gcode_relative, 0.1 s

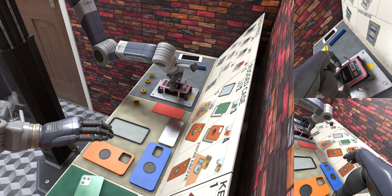R 436 -226 143, 40 36 -85, 63 56 53, 96, tips 15 -12 123, 21 106 124, 4 106 125, -13 107 122, -28 104 102. L 533 217 46, 0 0 -100, -1 -100 0, 33, tips 15 -14 111, 16 -79 111, 6 -45 63, -10 -43 56, -22 -42 51. Base. Camera 755 -508 635, -34 67 -66, 90 42 -3

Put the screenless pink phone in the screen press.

T2 G91 G1 X-0.4 Y0.8 Z-3.9 A0.0 B0.0 C0.0 S17.4
